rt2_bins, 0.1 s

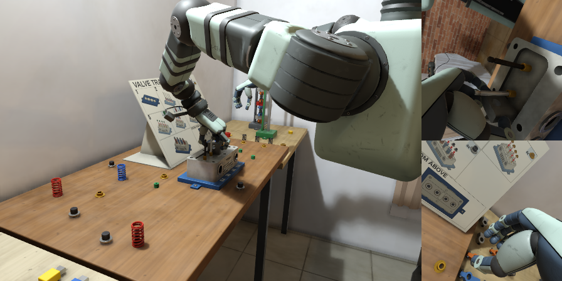R 676 -311 153, 0 1 -100, 98 18 0, 30, tips 13 18 105, 18 61 105, 3 61 105, -10 61 102. L 495 1 81, 13 -25 -96, 94 35 4, 26, tips 15 -13 93, 13 -65 93, 5 -38 53, -8 -36 47. Base. Camera -137 584 350, 72 -64 -27, -66 -75 3

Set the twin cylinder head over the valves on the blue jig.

0 128 128 128 128 128 128 161 128 128 128 128 128 128 128 128 128 128 128 128 128 128 128 128 128 128 139 127 131 130 128 126 130 128 128 130 128 129 130 128 128 128
